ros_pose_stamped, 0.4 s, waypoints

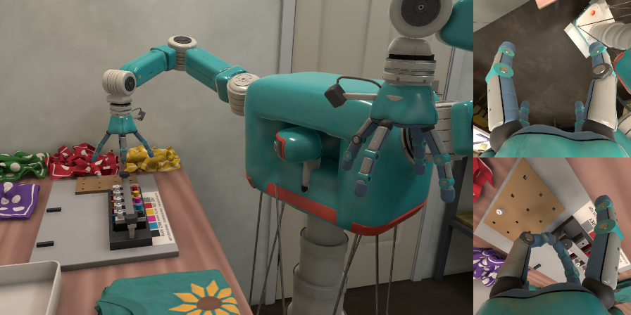R 332 -481 120, 0 -1 -100, 36 93 -1, 6, tips 0 -9 122, 79 0 120, 0 11 122, -80 0 120. L 316 333 302, 1 1 -100, 0 -100 -1, 126, tips 0 73 123, 73 0 123, 0 -73 123, -73 0 123. Base. Camera 817 598 488, -62 -73 -30, -77 64 3
right_pose: {position: {x: 0.3324, y: -0.4813, z: 0.1205}, orientation: {x: -0.181, y: -0.983, z: 0.007, w: 0.001}}
right_gripper: {position: 0.0063}
right_thumb: {thumb_x: 0.0000, thumb_y: -0.0091, thumb_z: 0.1222}
right_index: {index_x: 0.0792, index_y: 0.0000, index_z: 0.1200}
right_middle: {middle_x: 0.0000, middle_y: 0.0105, middle_z: 0.1222}
right_ring: {ring_x: -0.0798, ring_y: 0.0000, ring_z: 0.1202}
left_pose: {position: {x: 0.3161, y: 0.3326, z: 0.3016}, orientation: {x: -1.000, y: 0.001, z: -0.004, w: 0.004}}
left_gripper: {position: 0.1261}
left_thumb: {thumb_x: 0.0000, thumb_y: 0.0727, thumb_z: 0.1231}
left_index: {index_x: 0.0728, index_y: 0.0000, index_z: 0.1231}
left_middle: {middle_x: 0.0000, middle_y: -0.0728, middle_z: 0.1231}
left_ring: {ring_x: -0.0728, ring_y: 0.0000, ring_z: 0.1231}
base: {forward: 0.0000, left: 0.0000, turn_left: 0.000}

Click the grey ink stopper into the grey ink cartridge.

right_pose: {position: {x: 0.3436, y: -0.3990, z: 0.1105}, orientation: {x: -0.182, y: -0.983, z: 0.005, w: 0.002}}
right_gripper: {position: 0.0000}
right_thumb: {thumb_x: 0.0000, thumb_y: 0.0110, thumb_z: 0.1082}
right_index: {index_x: 0.0751, index_y: 0.0000, index_z: 0.1216}
right_middle: {middle_x: 0.0000, middle_y: -0.0178, middle_z: 0.1009}
right_ring: {ring_x: -0.0772, ring_y: 0.0000, ring_z: 0.1213}
